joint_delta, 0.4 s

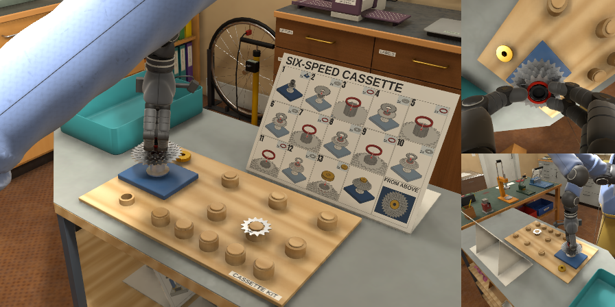R joints -41 137 35 110 -60 30 -49, 706 -356 110, -5 9 -100, -96 -30 2, 32, tips 0 -29 158, 15 26 160, -15 26 160. Torso joints 573. Base. Camera -315 -760 691, 85 19 -49, 23 -97 1

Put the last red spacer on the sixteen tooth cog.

R501513498511496477514485t500503499i500499500m500497499 B500500500
